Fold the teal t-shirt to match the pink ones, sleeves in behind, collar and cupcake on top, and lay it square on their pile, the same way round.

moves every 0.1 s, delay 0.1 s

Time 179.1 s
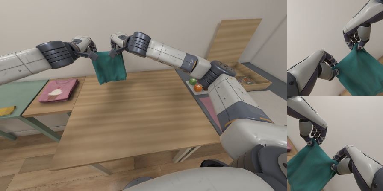C546 R465560384464577553448437557003t517539624i522558626m504556626r488550622l472552609e573562331 L438559375496577564492563423005t516461624i521441625m504442625r487447622l472446609e381540264 E482546

B508548491
B508554489
B509560488
B509565487
B509569487
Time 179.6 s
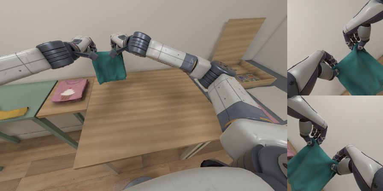C546 R465560384464577553448437557003t517539624i522558626m504556626r488550622l472552609e573562331 L438559375496577564492563423005t516461624i521441625m504442625r487447622l472446609e381540264 E482546

B509572486
B508574485
B507574485
B507574486
B506574486
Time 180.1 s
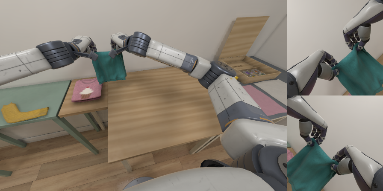C546 R465560384464577553448437557003t517539624i522558626m504556626r488550622l472552609e573562331 L438559375496577564492563423005t516461624i521441625m504442625r487447622l472446609e381540264 E482546

B505570486
B504567487
B503563488
B502558489
B502551490
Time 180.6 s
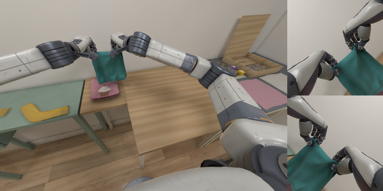C546 R465560384465577553448437557003t517539624i522558626m504556626r488550622l472552609e574562331 L438559375496577564492563423005t516461624i521441625m504442625r487447622l472446609e381540264 E482546

B501544491
B500536493
B500528494
B501519496
B500510498
